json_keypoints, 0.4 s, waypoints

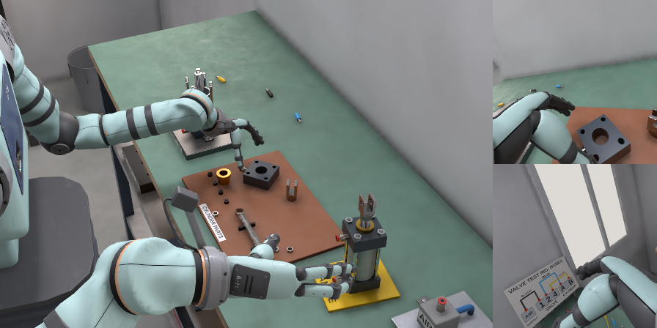R 411 -419 490, 72 57 -39, 63 -77 4, 81, tips 13 -10 103, 18 89 104, 3 90 105. L 520 299 86, 32 -28 -90, -66 -75 0, 81, tips 13 10 103, 18 -89 104, 3 -90 106. Base. Camera 219 -938 1066, 18 76 -62, 97 -25 -3
{"right": {"points": [324.1, -487.7, 537.0, 379.2, -380.2, 488.5, 442.7, -458.1, 492.5], "thumb": [12.6, -10.3, 103.3], "index": [17.8, 89.0, 104.3], "middle": [3.4, 89.6, 105.3]}, "left": {"points": [481.0, 333.4, 194.8, 486.3, 261.4, 86.5, 552.7, 337.0, 86.3], "thumb": [12.5, 10.5, 103.1], "index": [17.9, -89.2, 104.1], "middle": [3.2, -89.6, 105.5]}, "base": [0.0, 0.0, 0.000]}

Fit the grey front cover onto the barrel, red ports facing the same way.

{"right": {"points": [324.0, -487.5, 537.1, 379.1, -380.2, 488.4, 442.7, -458.0, 492.6]}, "left": {"points": [500.5, 316.8, 141.2, 507.3, 244.5, 33.3, 573.1, 320.6, 33.3], "thumb": [12.6, 10.6, 103.1], "index": [17.8, -88.7, 104.8], "middle": [3.3, -89.7, 105.5]}, "base": [-0.1, 0.0, 0.000]}
